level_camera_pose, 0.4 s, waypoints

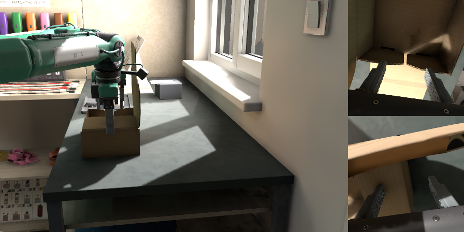R -171 292 897, -1 100 8, 17 8 -98, 76. L -216 308 1144, 1 100 -1, -99 0 -17, 66. Base. Camera 394, 0 29 96, 100 -1 0
R457573474499600508517508402076 L446577536501600499401500483066 B500500500

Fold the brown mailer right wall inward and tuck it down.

R458579481510598516518514403054 L446581536501600500401501483066
